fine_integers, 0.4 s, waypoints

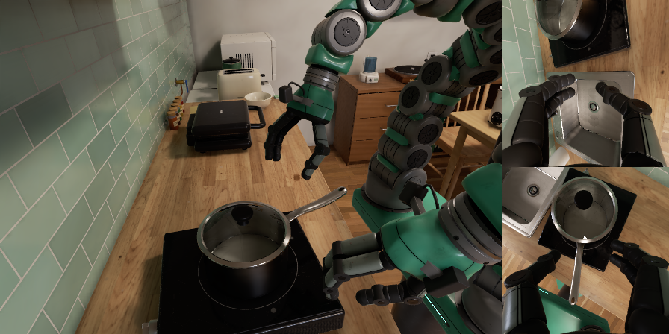R 457 8 1176, 41 22 -89, 47 -88 0, 74, tips 0 -46 146, 12 45 146, -12 45 146. L 456 278 1149, 46 -32 -83, -82 19 -53, 30, tips 0 24 145, 12 -23 146, -12 -23 146. Camera 597 489 1470, -11 -85 -52, -99 16 -5
45744,791,117563,-28562,-7185,-7005,7387,0,-4629,14556,1151,4473,14649,-1152,4463,14648,45576,27751,114896,-16987,22749,-8293,3012,0,2412,14534,1152,-2303,14642,-1151,-2318,14635

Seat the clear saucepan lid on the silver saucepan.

done
